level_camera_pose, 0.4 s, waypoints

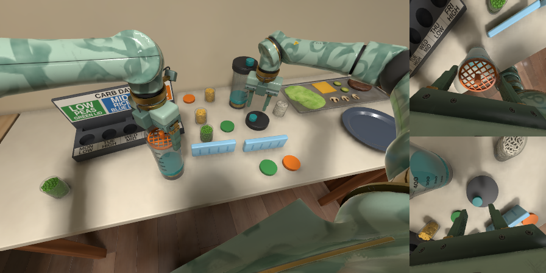R 200 426 498, 1 100 0, 91 -1 -41, 48. L -111 348 280, 0 100 0, 81 0 -58, 87. Base. Head -26 51. Camera 530, 0 78 63, 100 0 0
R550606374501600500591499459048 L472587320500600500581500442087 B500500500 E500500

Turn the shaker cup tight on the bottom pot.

R550607375501600501591499459048 L472590320500600500581500441077
